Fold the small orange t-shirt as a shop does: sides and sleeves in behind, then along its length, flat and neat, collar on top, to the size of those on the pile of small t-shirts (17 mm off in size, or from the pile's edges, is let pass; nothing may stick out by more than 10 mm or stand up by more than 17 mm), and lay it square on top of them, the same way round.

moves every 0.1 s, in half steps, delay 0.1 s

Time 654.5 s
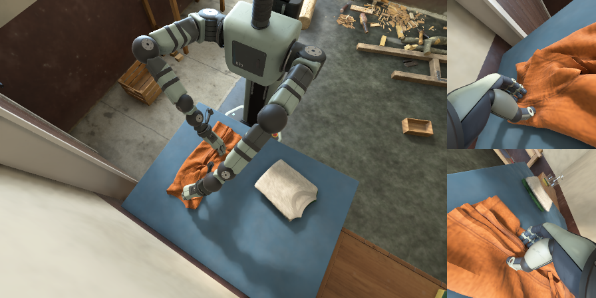C567 R487720345500600500575500434047t513512605i517571606m503572605r489575602e429631402 L462721291500600500599500516030t512482604i517439605m503439605r490439602e535638333

Rt500489499i500506499m500506500
Rt500493499i500502500
Rt500497499i500499500
Rt500510501i500494501m500498500r500498500
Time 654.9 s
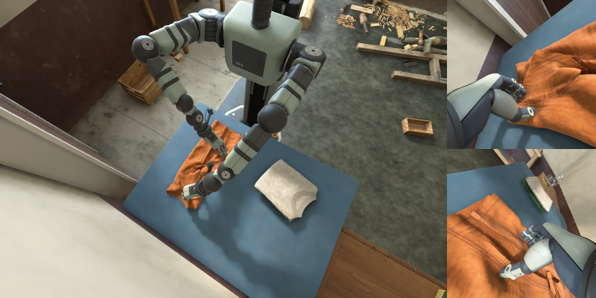C567 R487720345500600500575500434073t513495604i517581605m503581605r489579602e429631402 L462721291500600500599500516030t512482604i517439605m503439605r490439602e535638333

Rt501525501i500487501m500493500r500496500
Rt502537498i500480500m500489500r500495500
Rt501526497i500485499m500490499r500495500
R501500502t501515496i500487498m500488499r500493500
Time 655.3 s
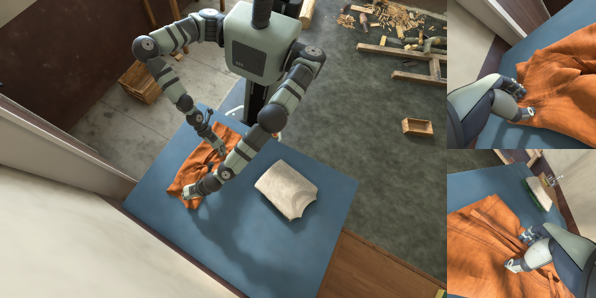C567 R487720345500600500575500434043t513516605i517569606m503574605r489575602e429631402 L462720291500600500599500516030t512482604i517439605m503439605r490439602e535638333

Ri500490498m500487499r500491500
Rt499498500i500495499m500491500r500490500
Rt499495501i500498500m500495500r500489500
Rt499495502m500498501r500489500
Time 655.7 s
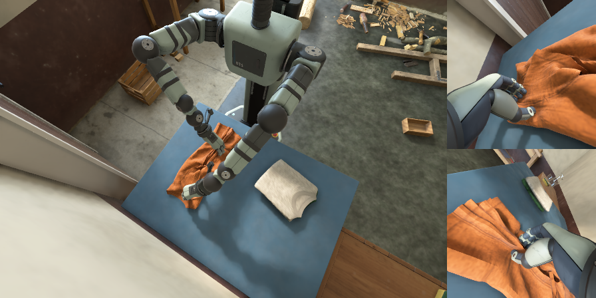C567 R487720345500600500575500434015t514530602i517555604m503560604r489565602e429631402 L462721291500600500599500516030t512482604i517439605m503439605r490439602e535638333

Rt499495502i500501501r500491500
Rr500494500
Ri500500501m500498500r500496500
Rr500497500
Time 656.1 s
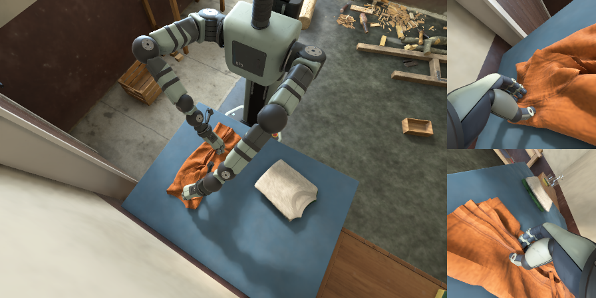C567 R487720345500600500575500434021t513524604i517556605m503558605r489554602e429631402 L462720291500600500599500516030t512482604i517439605m503439605r490439602e535638333

Rm500498500
Ri500499500r500498500
Rr500498500
Rm500499500
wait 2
R503500500t500495501i500505501m500504501r500504501
R504502499t500482502i501519502m500518502r500516503
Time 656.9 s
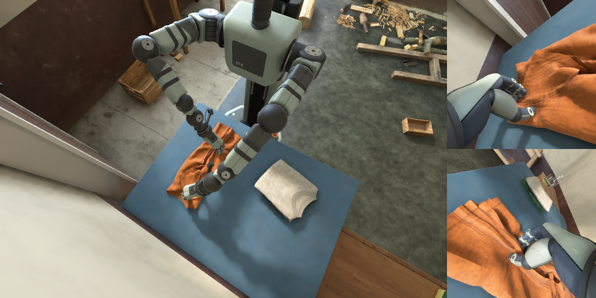C567 R487720345500600500575500434019t513523604i517554605m503556605r489551603e429631402 L462721291500600500599500516030t512482604i517439605m503439605r490439602e535638333

Rt500470500i500530500m500530501r500530502
Rt500471498i500529498m500526500r501529499
Rt500476495i500523495m500523497r501521497
Rt500484495m500517496r500513497
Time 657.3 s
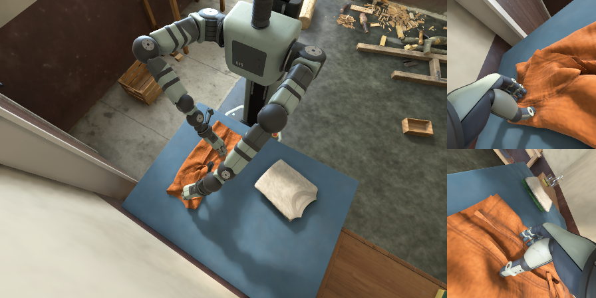C567 R488720344500600500575500434077t513494605i517585605m503583607r489581605e430631402 L462720291500600500599500516030t512482604i517439605m503439605r490439602e535638333

Rt500493497i500503499m500513496
Rt500502501i500498501m500505499r500502499
Rt500509503i500494502m500492501r500496500
Rt500512503i500491502m500486502r500492500
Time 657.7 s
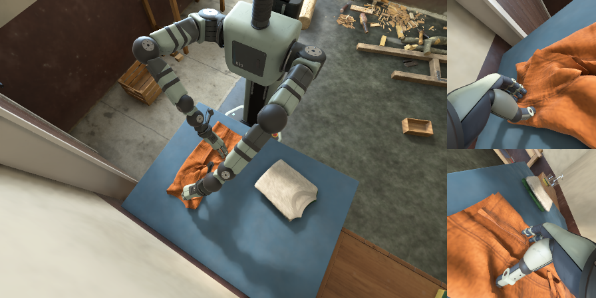C567 R488721344500600500575500434081t513486602i518590604m503596603r489589602e430632402 L462721291500600500599500516030t512482604i517439605m503439605r490439602e535638333

Rt500511502i500490501m500484501r500490500
Rt500508501i500495500m500488501r500496500
Rt500506500i500496499m500494500r500496500
Ri500499500m500499500r500496500
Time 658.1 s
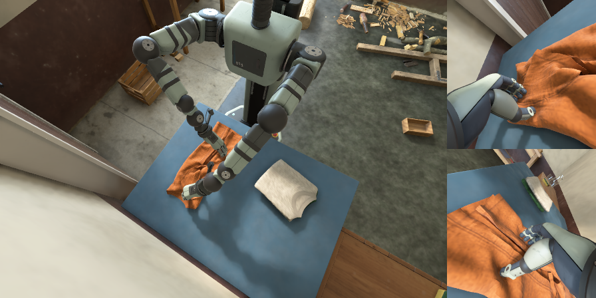C567 R488720344500600500575500434069t513498604i517580605m503580605r489580602e430632402 L462720291500600500599500516030t512482604i517439605m503439605r490439602e535638333

Rt501520500i500489501m500494500r500494500
Rt502535496i500480500m500488500r500494500
Rt502534495i500479499m500488500r500495500
Rt501519495i500485498m500488499r500493500
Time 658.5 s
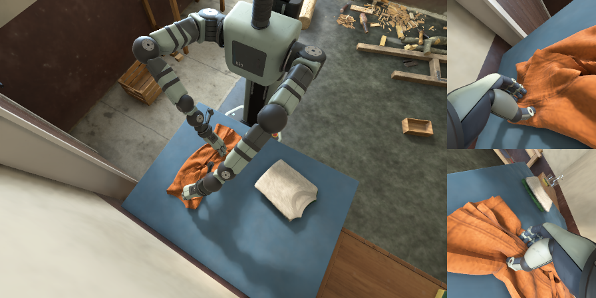C567 R488720344500600500575500434033t514522604i517566606m503571605r490573602e430631402 L462720291500600500599500516030t512482604i517439605m503439605r490439602e535638333

Rt500505498i500490498m500488499r500491500
Rt499497501i500494499r500490500
Rt499494502i500498500r500489500
Rt499494502r500489500
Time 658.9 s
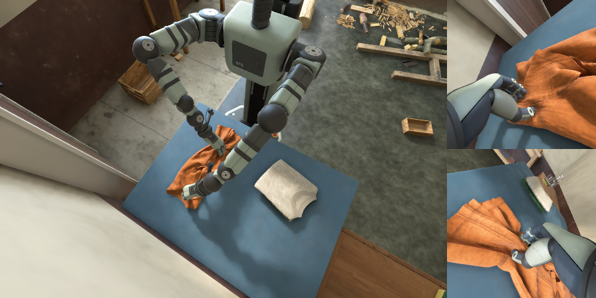C567 R488721344500600500575500434013t514531601i517556604m503559604r490565602e430632402 L462721291500600500599500516030t512482604i517439605m503439605r490439602e535638333

Rm500499501r500491500
Rt500496501
Rt500497501i500501501
Rt500497501
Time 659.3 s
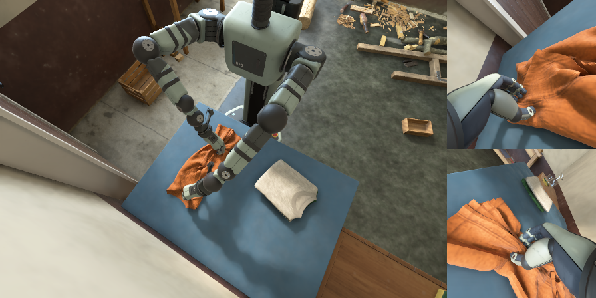C567 R488721344500600500575500434019t513525603i517556605m503557605r490553603e430632402 L462721291500600500599500516030t512482604i517439605m503439605r490439602e535638333

hold
Rr500498499
Rm500499500
hold
Rr500499500
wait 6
R500504503t500498501i500502501m500502501r500501501
R497506505t499487502i500512502m500512502r499513503
Rt500473501i500525501m500525502r500524503
Rt500469499i500529499m500528501r500534499
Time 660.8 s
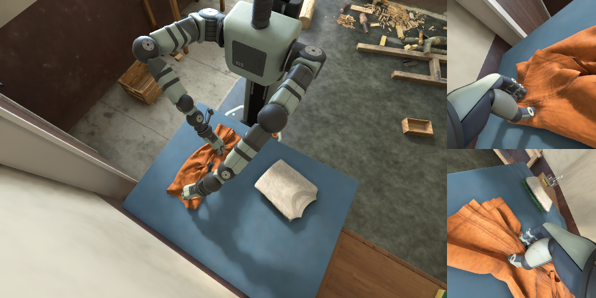C567 R488720345500600500575500434031t512518605i517561607m503562606r489559605e429632402 L462720291500600500599500516030t512482604i517439605m503439605r490439602e535638333

Rt501473496i500524497m500525498
Rt501481494i500518494m500520496
Rt500488496i500509497m500515497r500505498
Rt500493497i500501500m500510498
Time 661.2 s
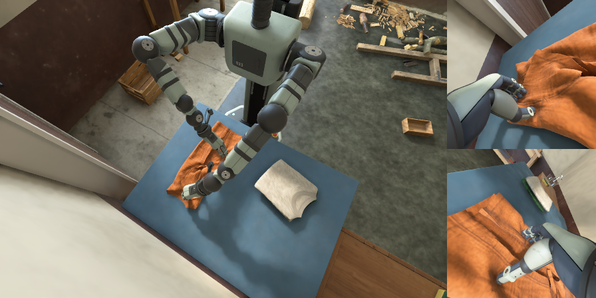C567 R487721345500600500575500434081t513486602i517591604m503591604r489588603e429632402 L462721291500600500599500516030t512482604i517439605m503439605r490439602e535638333

Rt500497499i500498501
Rt500501500m500502499
Rt500506502i501497501m500499500
Rt500507503m500498501
Ri501497501m500497501
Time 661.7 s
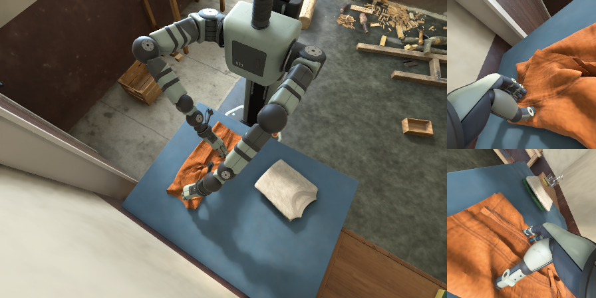C567 R487721345500600500575500434081t513484601i517591604m503597603r489590602e429632402 L462721291500600500599500516030t512482604i517439605m503439605r490439602e535638333

Rt500505502m500496501
Rm500495501
Rt500504501i500498501m500495501
Rm500495502
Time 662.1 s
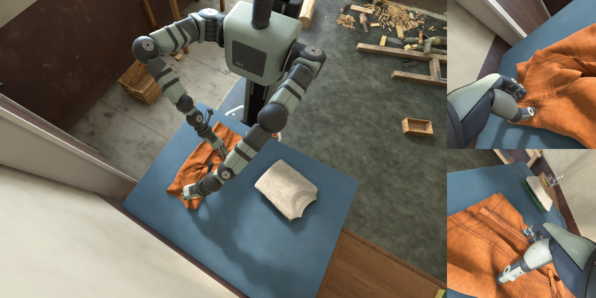C567 R487721345500600500575500434081t513489603i518589604m503593604r489590602e429632402 L462720291500600500599500516030t512482604i517439605m503439605r490439602e535638333

Rm500495502
Rt499502501m500495502
Rm500495501
Rm500495501
Rm500495501
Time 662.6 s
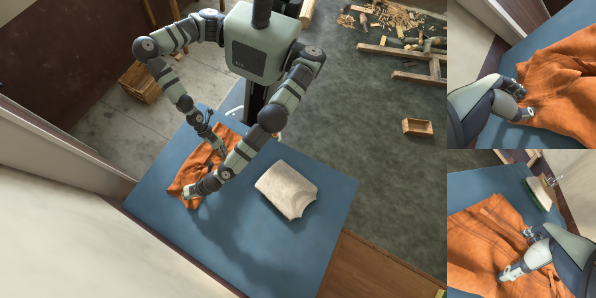C567 R488721345500600500575499434081t513490603i518588605m503591605r489590602e429632402 L462720291500600500599500516030t512482604i517439605m503439605r490439602e535638333

Rt500501500i500501500m500495501
Rm500495501
Rm500495501
hold
Ri499502499
Rm500495501
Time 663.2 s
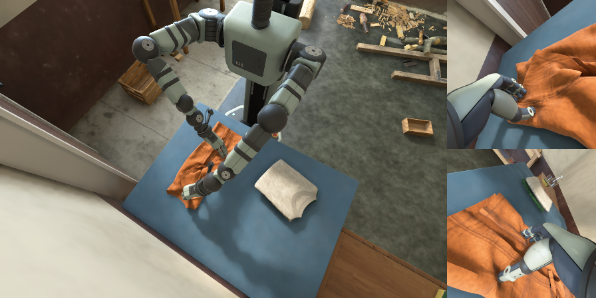C567 R488721345501600500575499434081t513490603i517587605m503590605r489590602e429632402 L462721291500600500599500516030t512482604i517439605m503439605r490439602e535638333

hold
Ri500504499
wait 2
Rt500502500i500501500
Ri500499501
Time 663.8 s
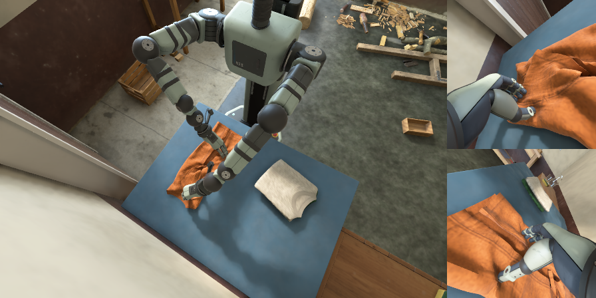C567 R488721345501600499575499434081t513491603i517591604m503589605r489590602e429632402 L462720291500600500599500516030t512482604i517439605m503439605r490439602e535638333

hold
hold
Rt500502500
Rm500497500
hold
hold
Rm500497501
Rt500501500
hold
Rm500497501
Rt500501501m500498501
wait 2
Rt500501500
hold
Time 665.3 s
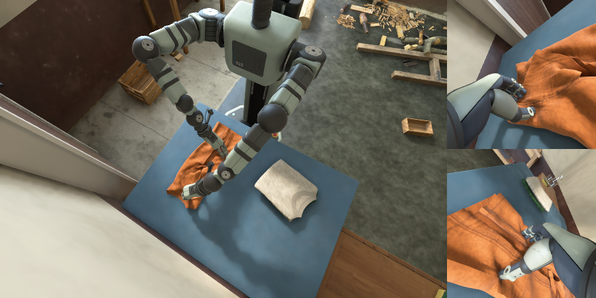C567 R488721345501600500575499434081t513494604i517589604m503589605r489590602e429632402 L462720291500600500599500516030t512482604i517439605m503439605r490439602e535638333

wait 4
R500496503m500498500 L501492502500502500500
R500486503m500499500 L501482502500504500500
R501476502t500499500 L501474502500504500500
R503468500t500497500 L503470503500504500500
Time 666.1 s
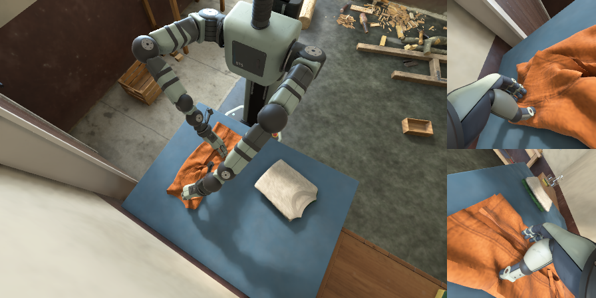C567 R487720345500600500575500434081t513494603i517589604m503588605r489590602e429631403 L462719291500600500599500514030t512482604i517439605m503439605r490439602e535637333

R501466502t500496500m500501500 L503468503
R501468502t500500501i500497501m500498500r500497500 L504468502500504500500
R498470504500502500500t500501501i500498501m500499500r500498500 L505468503500510500500
R493470508500504500500t500504501i500496501 L507468505500518500500
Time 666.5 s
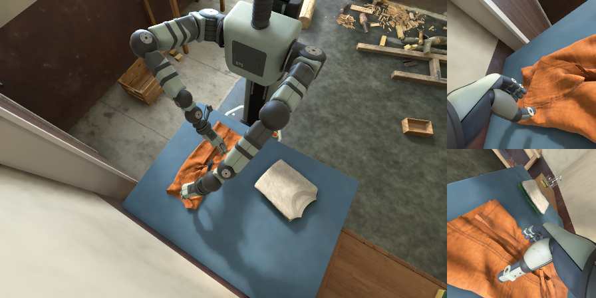C567 R487714345500600500575500434081t513490604i517588604m503588605r489589602e429626404 L462713291500600500599500512030t512482604i517439605m503439605r490439602e536633333

R486470514500506500500r500497500 L511466507500522500500
R481470521500506500500t500509502i500495501m500498500r500495500 L518464509500522500500
R476470527500506500500t499502500i501499500m500499500r500499500 L522462511500522500500
R473470530500506500500t499503500i501496500m500496500r500497500 L524462511500522500500
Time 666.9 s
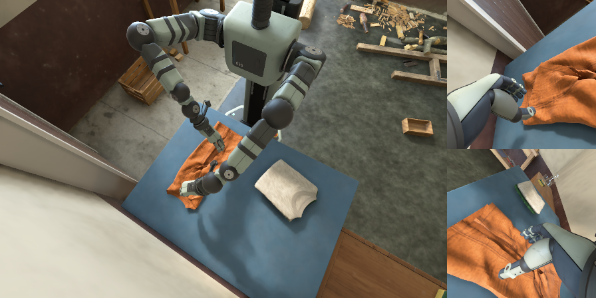C567 R484708347500600500573500432077t513495605i517584606m503587605r489585602e427622409 L464706292500600500600500498030t512482604i517439605m503439605r490439602e538630333

R470472532500506500500t500502499i500496500m500495500r500495500 L526460513500522500500
R467472532500506500500i500496500e475494549 L528462513501522502500
R465474533500506500500t500503500i500496500m500495500r500495500 L528464513501522502500
R466476535500504500500t500505500m500495500r500495500 L527468511500522500500
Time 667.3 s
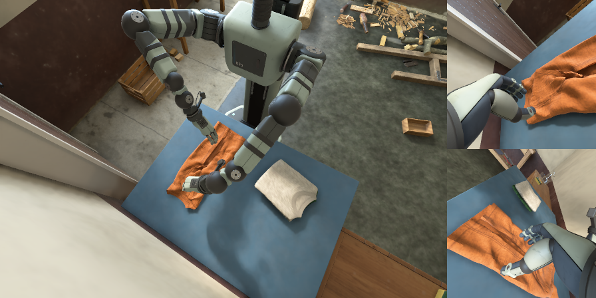C567 R478702353500600500570500428068t513500605i518579606m503582605r489580602e423619419 L469699294500600500598500482030t512482604i517439605m503439605r490439602e542625332

R470476532500504500500i500496500m500495500r500495500 L524470511502522499500
R471478528500506500500t500504500i500496500m500495500r500495500 L523472512502522499500
R478482523500506500500t500504500m500495500r500496500 L520474509500522500500
R484486518500504500500t500504500i500497500m500495500r500497500 L518480506500520500500
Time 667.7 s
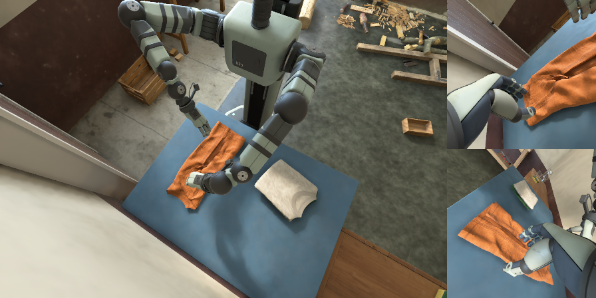C567 R471697360500600499567500426058t513504605i518574606m504576605r489574602e419617429 L473692296500600501594500467030t512482604i517439605m503439605r490439602e546622332

R492492509t500507500i500497500m500498500 L509490505500514500500
R498496504501502502500t501520498i500489499m500495499
Rt500499500i500499500m500499500 L501498502
Rt500494500
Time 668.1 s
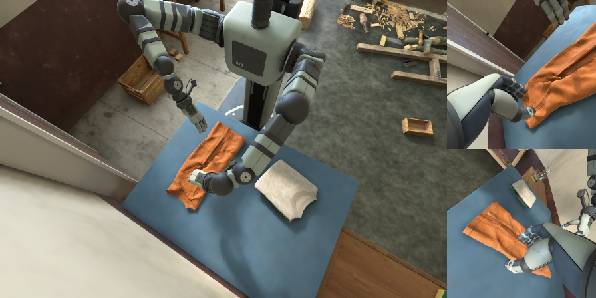C567 R469695362500600500566500424044t513514605i518569605m504571605r489571602e418617433 L475690297500600500590500457030t512482604i517439605m503439605r490439602e546623331

hold
hold
R501492502e499496498 L503490503e503496497
R501478502e499482498 L503478503e503482497
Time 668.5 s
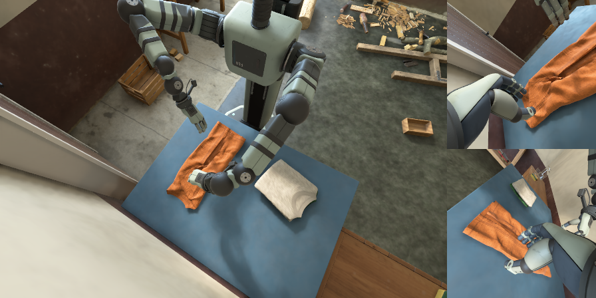C567 R469695362500600500565500424050t513508605i518570606m504571605r489571602e418616433 L475690297500600500590500457030t512482604i517439605m503439605r490439602e546623331

R501462502e499466498 L503462503e499470498
R503450503e502456499 L503450503e497462500
R503446503e502454499 L503446503e497460500
R503448500e502454499 L503448503e499460498
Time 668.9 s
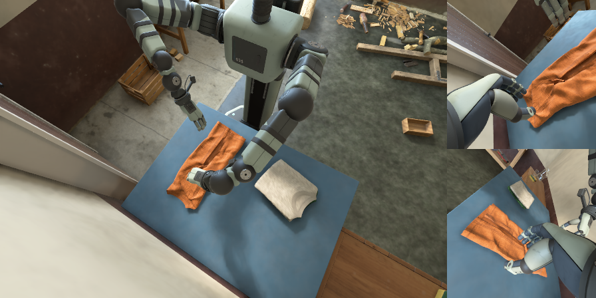C567 R468688362500600500565500424050t513508605i518570606m504571605r489571602e418610434 L475683297500600500590500457030t512482604i517439605m503439605r490439602e547616331

R503454500e500456497 L503454500e496464498
R501456502e500456497 L503454500e496464498
R501454502e500456497 L501454502e496462498
R501454502e500458497 L503456503e497462500
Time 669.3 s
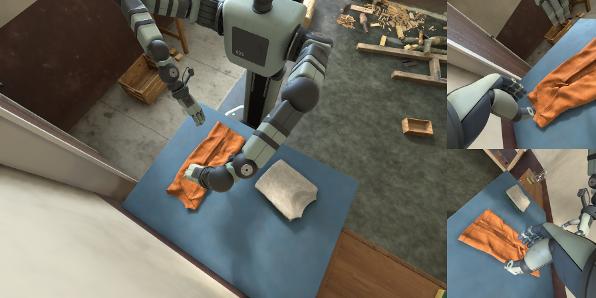C567 R469678362500600500565500424050t513508605i518570606m504571605r489571602e418600434 L475673296500600500590500457030t512482604i517439605m503439605r490439602e547606331

R501456502e500458497 L503456503e496464498
R501458502e500458497 L503456503e496464498
R501464502e499462493 L503462503e496468498
R504476502e498472491 L503476503e496478495
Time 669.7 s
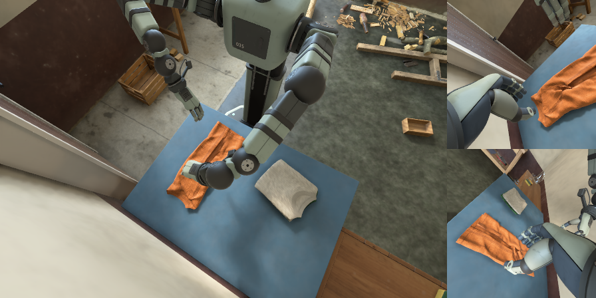C567 R468669362500600500565500424050t513508605i518570606m504571605r489571602e418591434 L475663297500600500590500457030t512482604i517439605m503439605r490439602e547597332

Re499488493
R501498502
hold
hold
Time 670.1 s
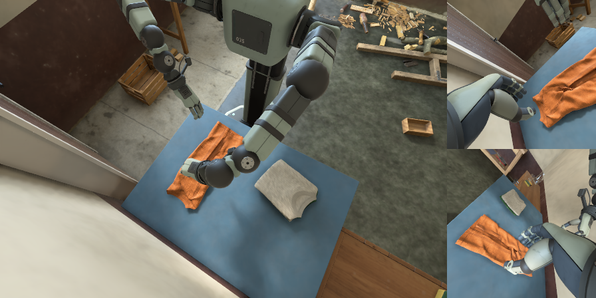C567 R469666362500600500565500424050t513508605i518570606m504571605r489571602e418588433 L475661297500600500590500457030t512482604i517439605m503439605r490439602e547593331

hold
B497501500
B488504500
B477507500
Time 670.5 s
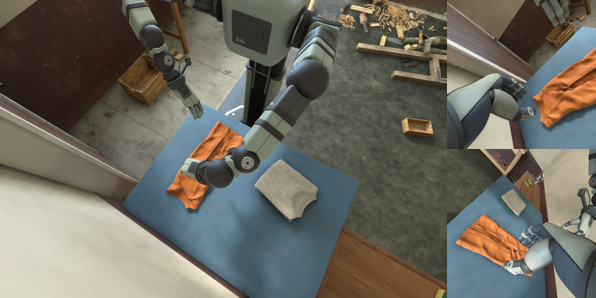C567 R469666362500600500565500424050t513508605i518570606m504571605r489571602e418588434 L475661297500600500590500457030t512482604i517439605m503439605r490439602e547593331

R509494505500500500500 B473509500
R512492508 B481506500
hold
hold
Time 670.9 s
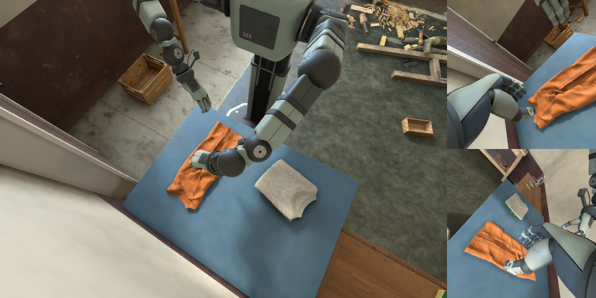C567 R477665370500600500565500424050t513508605i518570606m504571605r489571602e425587440 L484660304499600500590500457030t512482604i517439605m503439605r490439602e555592338

hold
hold
hold
hold
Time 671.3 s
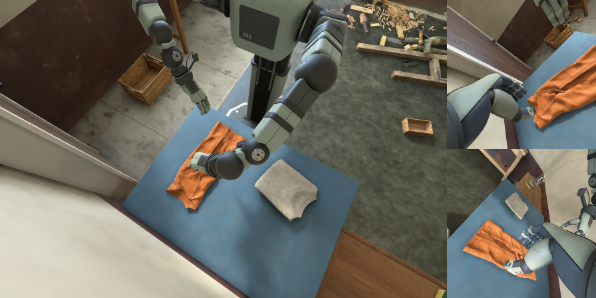C567 R474667367501600501565500424050t513508605i518570606m504571605r489571602e425588439 L481662302500600501590500457030t512482604i517439605m503439605r490439602e554594337

R510494510
hold
hold
hold
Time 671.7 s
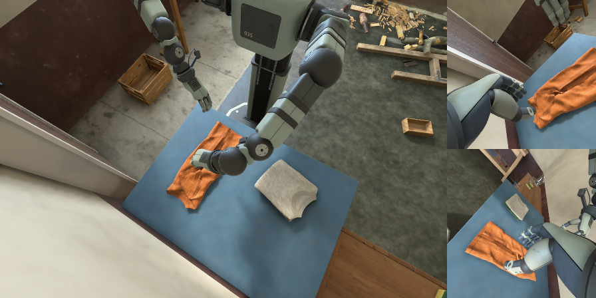C567 R476666369500600500565500424050t513508605i518570606m504571605r489571602e425588440 L483660304500600500590500457030t512482604i517439605m503439605r490439602e555593338

R504506502501506502500t500502500 L507508512499492498500t500501500i500499500m500499500r500499500
R509512505501514502500t500501500i500499500m500499500r500499500 L517512525497482497500t500502500i500498500m500498500r500498500
R512520508503516503500t500505500i500498500 L525520534499478496500
R511524507504516502500t500501500i500499500r500499500 L527526537499478496500t500502500i500498500m500498500r500498500
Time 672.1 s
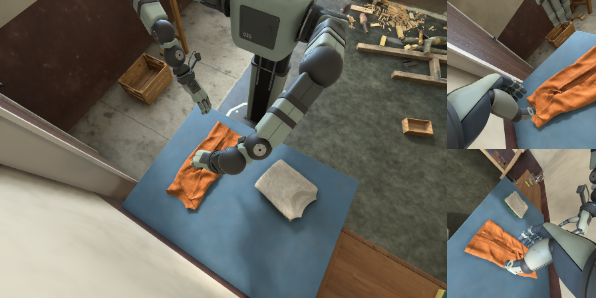C567 R476668368500600501562501421049t513509605i518570606m504571605r489571602e425588439 L484663305501600500593499463031t512483604i517438605m503438605r490438602e556589339

R510530502504516502500m500499500r500499500 L530534537499478496500
R510534500504518502500m500499500r500499500 L530538540499478496500t500502500i500498500m500498500r500498500
R513536503504518502500i500499500m500499500r500499500 L532540543499478496500
R514536504504516502500t499500500m500498500r500499500 L535542549499478496500t500502500
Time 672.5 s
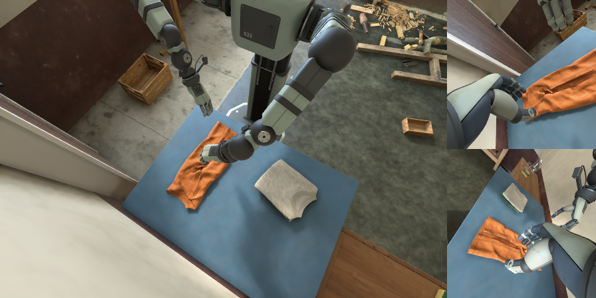C567 R478674369499600504552504415047t513510605i518569606m504570605r489570602e427589434 L489669313504600500597496478035t512484604i517436605m503436605r490436602e558582342

R513538507503516503500m500499500r500499500 L536542551499478496500i500499500m500499500r500499500
R515538506503516503500t500501500i500499500m500499500r500499500 L535542549499478496500t501502500i500498500m500498500r500498500
R514538504504516502500r500499500 L532542549499478496500
R513538503504516502500i500499500m500499500r500499500 L530542547499478496500t500502500
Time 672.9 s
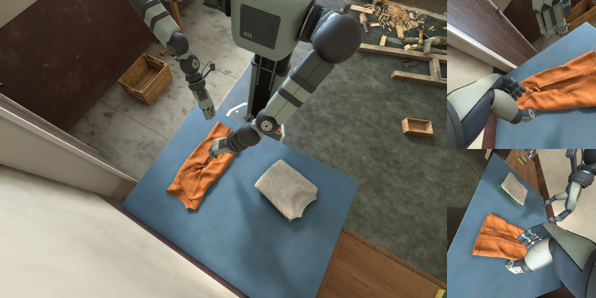C567 R481682370498600507541507409046t512510605i518568606m504568605r489569602e428591427 L496678322507600500600493494039t512486604i517435605m503435605r490434602e559577344

R514536504503518503500t500505500i500498500m500498500 L530542543499478496500t500502500i500499500m500499500r500499500
R514534504503518503500t500501500i500499500m500499500 L527540543500478497500
R514532504504516502500 L524536540500480497500
R513534507504514502500 L521536539502482496500
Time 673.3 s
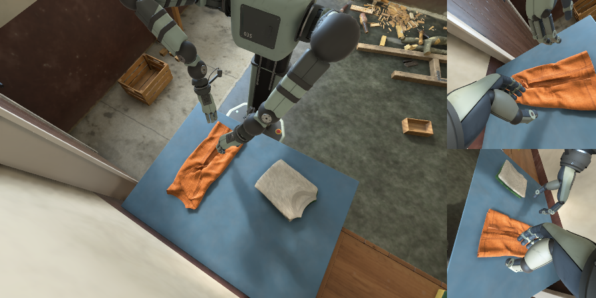C567 R483689370497600509530510405041t513513605i518567606m504567605r489568602e431594419 L502687331510599501599490510042t513488604i517433605m503433605r490433602e558577345

R515534506504514502500e512530467 L521538539502484496500
R515534506503514500500e513530469 L520538541502484496500
R515536506504514499500 L517540540501482494500
R515536506504514499500 L517540540502482496500
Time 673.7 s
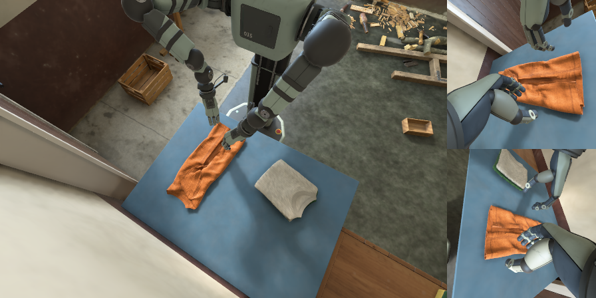C567 R486697371498599513519513403042t513512605i518567606m504567605r489568602e435599412 L506695339513599504597487522042t513488604i518433605m503433605r490433602e554580344

R516534507504514502500 L517538540500484497500
R516534507504514502500 L516538539500484497500
R516532507504514502500 L515536537502484496500
R513530507503514500500 L514534533502482496500
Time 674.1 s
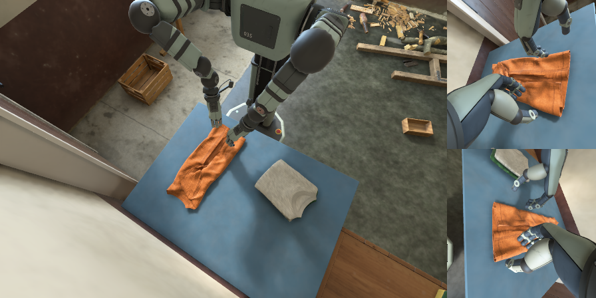C567 R489704372499599516509516402042t513512605i518567606m504567605r489568602e439604405 L510703347515599506593484534042t513488604i518433605m503433605r490433602e548585344

R513526507503514500500 L512530531501482494500
R512524506503514500500 L510526528501482494500
R511520504504516502500 L507522525502484496500
R508516504504514502500 L508520519500484497500
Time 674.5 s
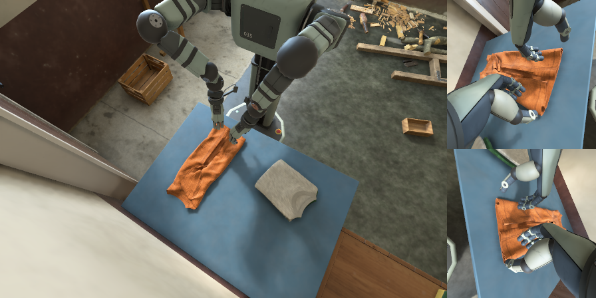C567 R492710373501598519499519402042t513512605i518567606m504567605r489568602e444609400 L512710354517598509587481545042t513488604i518433605m503433605r490433602e541591346

R507508502503508500500 L504510512
L503504507500496500500
hold
L501498502
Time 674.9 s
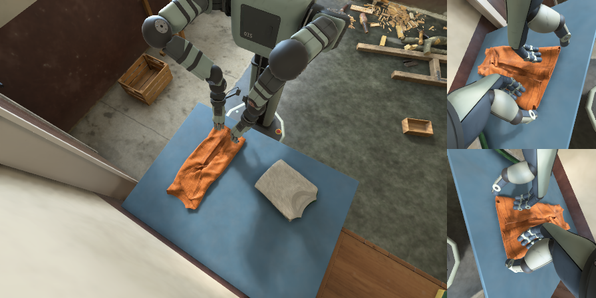C567 R493713374501598521493521402042t513512605i518567606m504567605r489568602e447611397 L513713356518598511583479551042t513488604i518433605m503433605r490433602e538593347

hold
hold
R501504502 L501504502
R501510502 L501510502
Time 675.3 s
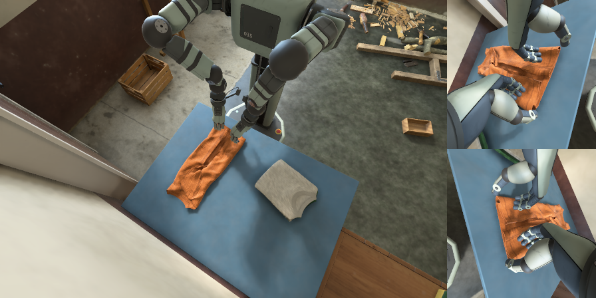C567 R493713374501598521493521402042t513512605i518567606m504567605r489568602e447611397 L513713356517598511583479552042t513488604i518433605m503433605r490433602e538593347

R500516503 L503518500
R500520503 L503520500
R500520503 L503520503
R501518502 L503518503
